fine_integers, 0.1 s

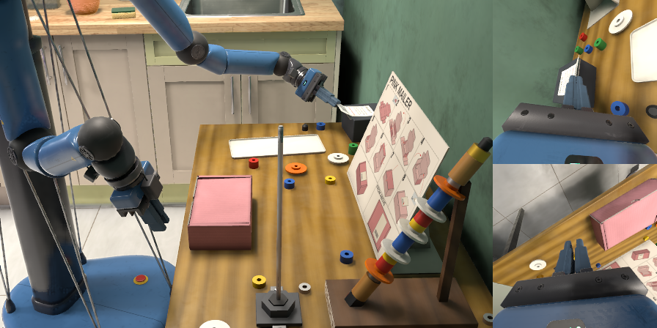R 438 -288 136, 24 32 -92, -11 95 30, 9. L 614 509 99, 87 -35 -35, -44 -23 -87, 0. Base. Camera 920 -1081 753, -31 82 -48, 94 34 -2
43807,-28788,13606,-984,28453,4609,897,61374,50894,9878,-16027,16041,-14516,0,0,0,0

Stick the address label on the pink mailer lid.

46830,-25514,13894,-4228,28442,3860,3000,60314,50441,11570,-16119,16086,-14462,0,-3,0,4
